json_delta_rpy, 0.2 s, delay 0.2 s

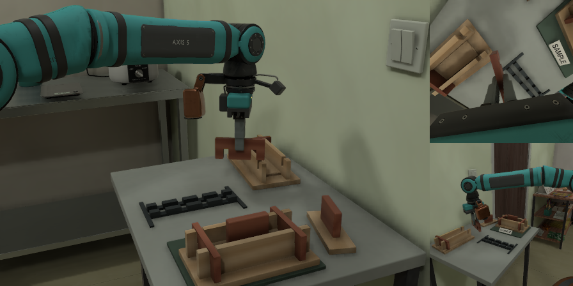R 648 403 119, -3 -6 -100, -29 -96 7, 10. Camera 448 -537 473, 14 93 -34, 99 -16 -3

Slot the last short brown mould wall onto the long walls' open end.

{"arm": {"position": {"x": 24.3, "y": 8.9, "z": -7.0}, "rotation": {"roll": -0.4, "pitch": -0.1, "yaw": 5.5}, "grip": 0.00}}
